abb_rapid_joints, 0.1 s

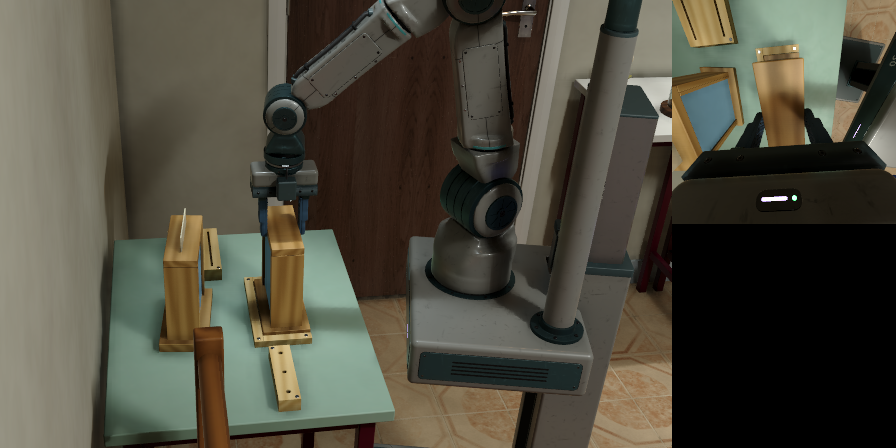R joints -32 5 -25 129 3 46 81, 404 45 182, 0 0 -100, -97 -24 0, 55. Torso joints 495. Camera 264 1414 993, 3 -86 -50, -100 -6 5
MoveAbsJ [-31.9,5.0,-25.4,129.4,2.9,46.0,80.8], vmax, fine, tool0;
g_MoveTo 55.2;
Set_torso [495.1];

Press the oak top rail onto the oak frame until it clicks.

MoveAbsJ [-31.8,5.0,-25.4,129.6,2.9,45.8,80.8], vmax, fine, tool0;
g_MoveTo 74.2;
